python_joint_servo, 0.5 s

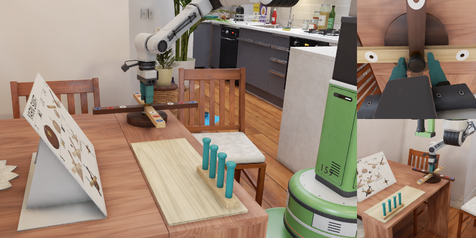R joints 90 90 -124 107 78 -58 -166, 656 -368 97, 0 0 -100, -12 99 0, 43. Torso joints 466. Base. Camera 1037 975 485, -34 -88 -32, -93 36 2
arm.servo_j([1.563, 1.563, -2.167, 1.868, 1.363, -1.008, -2.890])
arm.gripper.move(0.043)
torso.move(0.466)
base.move(0.000, 0.000, 0.000)

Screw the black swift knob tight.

arm.servo_j([1.563, 1.563, -2.167, 1.868, 1.363, -1.008, -2.889])
arm.gripper.move(0.023)
